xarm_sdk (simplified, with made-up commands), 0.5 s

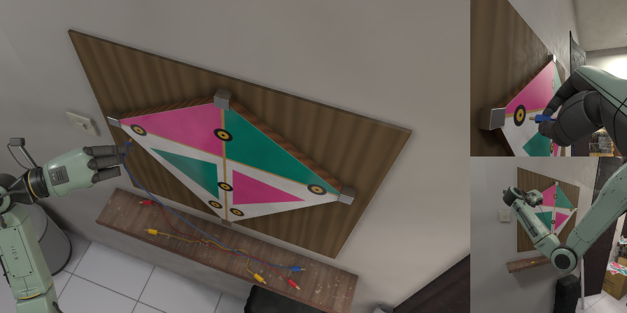R 627 24 1300, 70 -57 -43, -10 -68 73, 0, tips 19 44 148, 22 70 149, 9 54 76, -14 52 67. Camera 204 -341 2106, 50 14 -85, 26 -97 0
arm.set_servo_cartesian([627.3, 24.1, 1300.3, 120.8, -32.0, 33.1])
arm.set_gripper_position(0)
arm.move_thumb(18.9, 44.1, 147.7)
arm.move_index(21.6, 70.0, 149.4)
arm.move_middle(8.6, 53.7, 76.2)
arm.move_ring(-13.5, 51.9, 67.3)

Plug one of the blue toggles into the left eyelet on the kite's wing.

arm.set_servo_cartesian([633.1, 20.9, 1303.8, 118.6, -33.0, 31.8])
arm.move_thumb(24.2, 66.1, 139.0)
arm.move_index(25.4, 50.2, 141.8)
arm.move_middle(8.6, 54.2, 76.5)
arm.move_ring(-13.5, 52.0, 67.2)
